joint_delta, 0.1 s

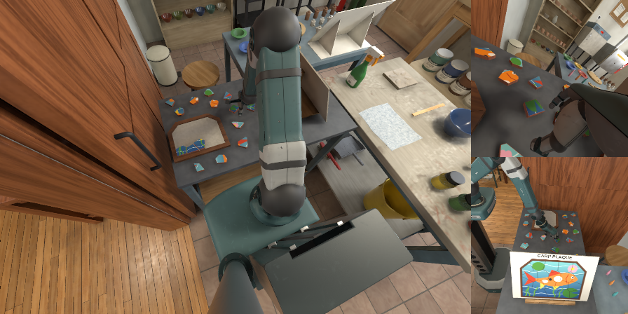R joints 16 44 115 -16 12, 581 -129 63, 3 12 -99, 90 -43 -2, 46, tips 15 5 124, 15 89 125, 7 44 74. Torso joints 727. Base. Camera -3 148 817, 40 -17 -90, -40 -92 0

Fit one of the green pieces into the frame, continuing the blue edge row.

R544533442515497501t500500500i500500500m500500500 B500500500
